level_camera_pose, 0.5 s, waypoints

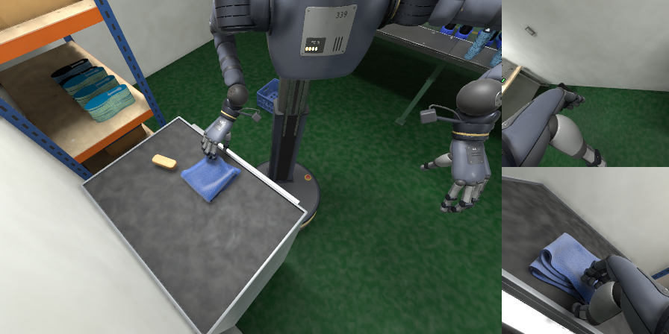R -137 690 504, -14 98 -17, -62 -21 -76, 40, tips 15 19 124, 21 75 126, 4 75 125, -12 75 122, -28 77 110. L 453 526 269, 0 100 0, -6 0 100, 96, tips 15 12 123, 21 -106 124, 4 -106 125, -13 -107 122, -28 -104 102. Camera 727, -2 84 54, 100 3 0
R466673376486598483438479424040t500500500i500500500m500500500r500500500l500500500 L613631317500600500494500600096t500500500i500500500m500500500r500500500l500500500

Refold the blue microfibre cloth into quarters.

R466667376479594474440466427040r500500499
